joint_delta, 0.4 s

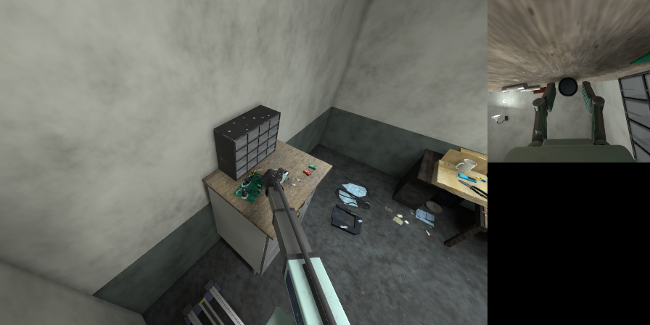R joints -47 78 159 122 -52 -46 -103, 726 549 23, 82 6 -57, 0 99 10, 47. Torso joints 704. Camera 16 226 809, 54 50 -68, 68 -73 0

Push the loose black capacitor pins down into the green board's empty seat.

R499503499499501497503453
